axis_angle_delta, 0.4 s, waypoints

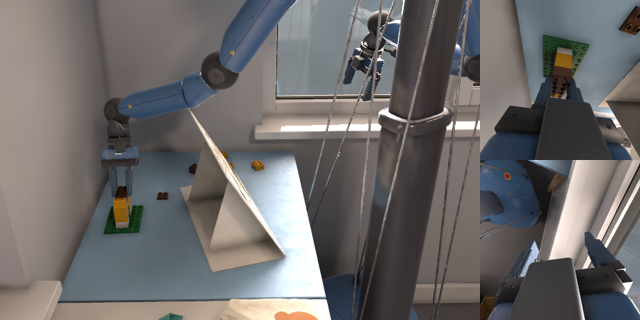R 259 -176 993, 24 6 -97, 97 -7 24, 94. L 337 610 824, -33 18 -93, -47 -88 -1, 31. Base. Camera -887 974 1570, 75 -46 -47, -53 -85 -1

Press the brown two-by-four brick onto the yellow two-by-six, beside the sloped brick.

right position: 0.2 0.2 0.0; rotation: -0.87 0.49 -0.01 0.2
left position: -0.1 0.0 -0.1; rotation: -0.77 -0.64 0.00 0.7; gripper: 4.6
base: 0.0 0.0 0.0
